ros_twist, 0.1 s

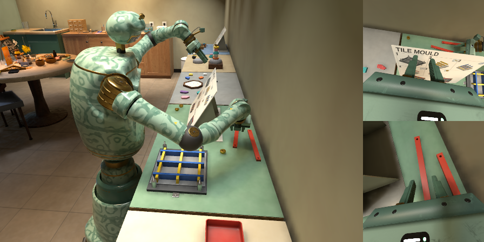R 616 -57 59, 21 59 -78, 94 -34 0, 42. L 506 253 334, 62 -19 -76, -30 -95 0, 30. Base. Camera 238 -1106 652, 9 89 -45, 99 -10 -2

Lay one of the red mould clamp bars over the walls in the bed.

right_twist: {linear: {x: 0.009, y: 0.024, z: -0.033}, angular: {x: 0.00, y: 0.00, z: 0.00}}
right_gripper: {position: 0.042}
left_twist: {linear: {x: 0.000, y: 0.000, z: 0.000}, angular: {x: 0.00, y: 0.00, z: 0.00}}
left_gripper: {position: 0.030}
cmd_vel: {linear: {x: 0.000, y: 0.000}, angular: {z: 0.00}}
